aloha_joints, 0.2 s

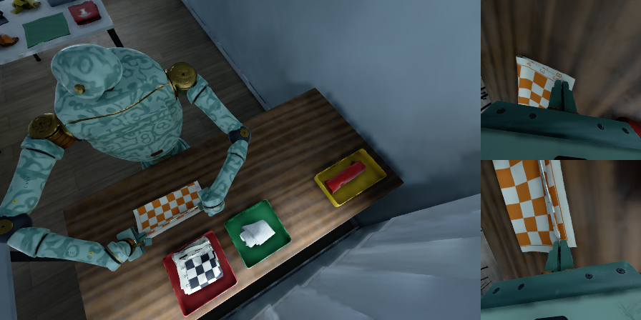R joints 99 40 -114 89 -90 82 -71, 467 -198 36, -34 21 -92, 94 -1 -34, 2. L joints 71 24 -71 84 123 -118 8, 469 94 35, -33 -15 -93, 94 0 -34, 2. Torso joints 255. Base. Camera 757 117 1005, -37 21 -91, 50 87 0
[1.238, 0.425, -1.240, 1.469, 2.150, -2.062, 0.135, 0.02, 1.734, 0.696, -1.997, 1.552, -1.570, 1.438, -1.246, 0.02, 0.255, 0.000, 0.000, 0.000]

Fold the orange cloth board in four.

[1.239, 0.426, -1.241, 1.466, 2.150, -2.065, 0.135, 0.03, 1.736, 0.697, -2.001, 1.553, -1.574, 1.442, -1.245, 0.03, 0.255, 0.000, 0.000, 0.001]
